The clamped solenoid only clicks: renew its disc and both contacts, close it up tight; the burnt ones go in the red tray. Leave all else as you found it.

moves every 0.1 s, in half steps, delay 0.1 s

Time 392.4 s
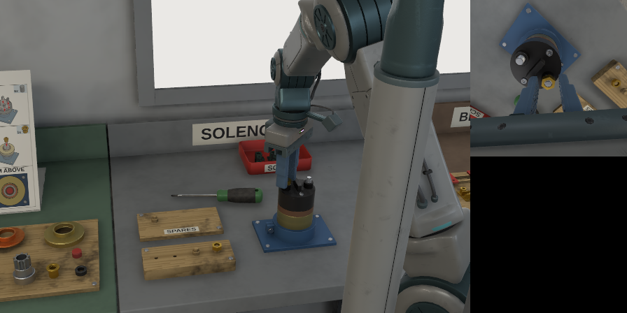C527 R527651510501600500464500407027e539547436

R500500500500380500500
R500500500500380500500e517496508
R500500500498380500500
R500500500498380500500
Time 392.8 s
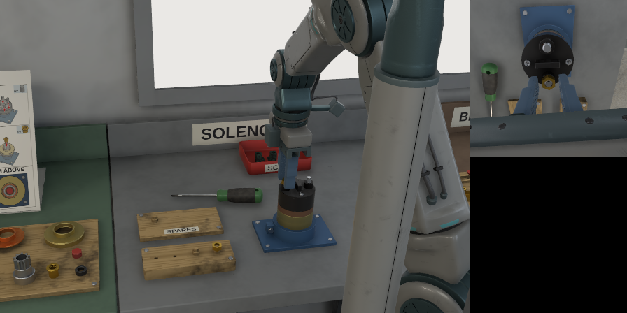C527 R527651510501600500545500410027e544546438

R502498500500380500500
R502498500500380500500
R500502500500380500500
R498500500500380500500
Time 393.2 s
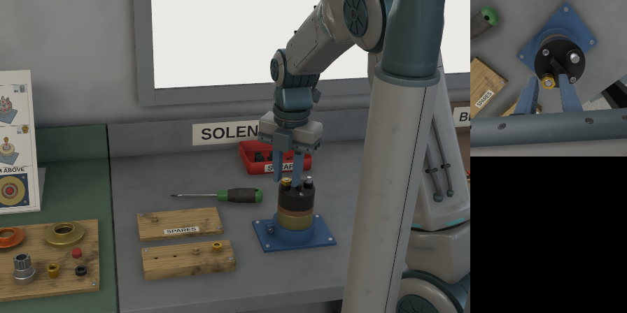C527 R527651510501600500596499472027e548546439

R500500500500380500500
R502500500500380500500
R500500500500380500500
R500500500500380500500
